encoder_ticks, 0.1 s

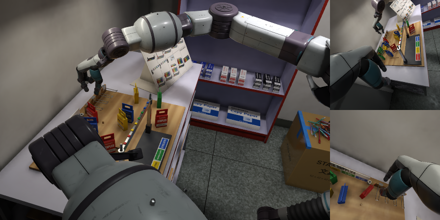R joints 122 30 -101 74 64 -61 61, 969 -149 152, 0 1 -100, 99 -14 -1, 14, tips 21 34 153, 23 82 155, 9 54 93. L joints 133 69 -100 103 111 -58 -26, 711 332 252, 0 0 -100, -57 82 0, 11, tips 21 -36 153, 23 -81 155, 9 -54 93. Torso joints 425. Base. Camera 482 660 756, 16 -78 -60, -96 -26 8
3442,2394,896,2885,2781,1355,2743,14,21,34,153,23,82,155,9,54,93,3566,2838,905,3214,3314,1384,1748,11,21,-36,153,23,-81,155,9,-54,93,425,0,0,2048

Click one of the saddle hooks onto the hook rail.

3416,2368,877,2800,2794,1412,2699,14,22,33,154,23,82,155,9,54,93,3573,2839,909,3215,3316,1377,1751,12,22,-35,153,23,-81,155,9,-54,93,419,0,0,2048
